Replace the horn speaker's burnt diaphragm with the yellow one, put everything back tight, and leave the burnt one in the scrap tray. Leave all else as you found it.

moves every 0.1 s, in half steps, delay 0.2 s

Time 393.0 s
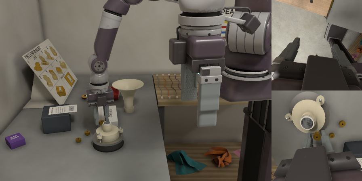C521 R465629499500600500404500473028e495509508 L523554364500600500491500600094e557463413

R501498502497616500500
R503498503499616498500
R503498503499616498500
R501498502500618500500
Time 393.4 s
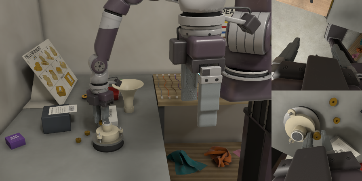C521 R465629499500600500426500567028e495509508 L523554364500600500491500600094e557463413

R501498502500618500500
R501498502497616500500
R501500502497616500500
R501500502499618498500
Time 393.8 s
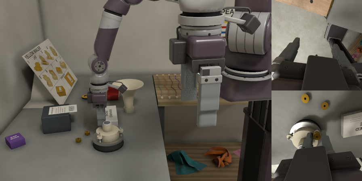C521 R465629499500600500506500600028e495509508 L523554364500600500491500600094e557463413

R501498502499618498500
R501498502498616501500
R504498502498616501500
R504498502499616498500
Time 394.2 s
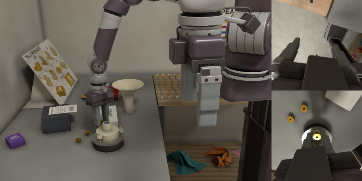C521 R464629499500600500582500557028e495509508 L523554364500600500491500600094e557463413

R501498502499616498500
R500498503498616501500
R501498502498618501500
R501498502500602500487
